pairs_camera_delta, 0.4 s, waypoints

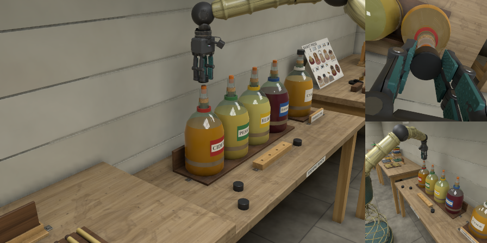R 81 -180 1428, 2 93 36, -67 28 -69, 37. Base. Camera 770, -3 -93 -36

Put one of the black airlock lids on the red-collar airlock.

position x=+1 y=+26 z=+10 rotation rx=+0.0 ry=+0.0 rz=+0.1 grip=-9 | base forward=+0 left=+0 turn_left=+0.0
